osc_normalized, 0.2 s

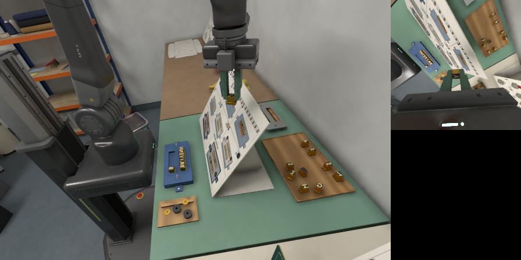R 469 -157 304, 1 0 -100, 87 -49 1, 17. Base. Camera 370 -568 541, -1 78 -62, 98 -10 -14

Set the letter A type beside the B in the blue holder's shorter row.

[-0.261, 0.072, -0.243, 0.000, 0.008, 0.146, 1.00, 0.000, 0.000, 0.000]
